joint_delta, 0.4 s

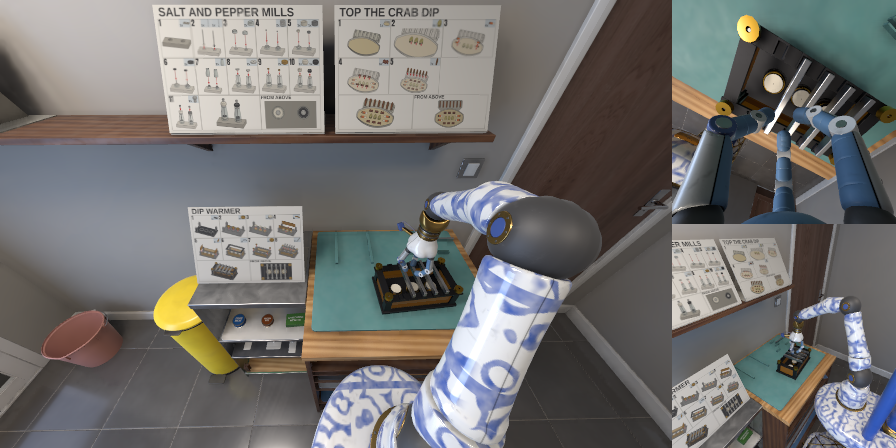R joints 35 24 24 104 -7 55 77, 487 -110 164, 0 6 -100, 7 -100 -6, 26, tips 0 -21 147, 18 10 147, -18 10 147. Torso joints 581. Base. Camera 24 150 754, 76 -1 -65, -2 -100 0

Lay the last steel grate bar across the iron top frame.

R504492504490505520498501t500499500i500500500m500501500 B500500500
